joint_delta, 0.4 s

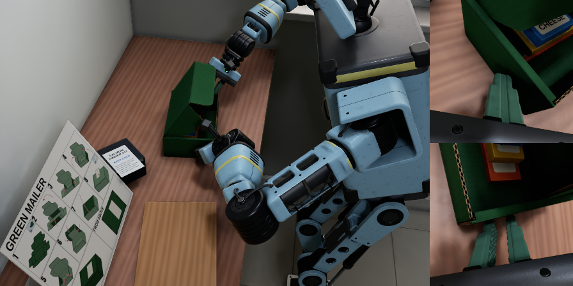R joints 90 71 -101 120 55 -30 -36, 465 -260 893, 50 43 -75, 83 3 56, 14. L joints 81 36 -96 118 16 -50 63, 459 19 884, 57 -51 -64, -67 -74 -1, 0. Torso joints 472. Base. Camera 314 1189 1982, 6 -74 -67, -100 -10 2

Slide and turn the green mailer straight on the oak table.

R476523512529442492564500 L517492491484529538468500 B500500500
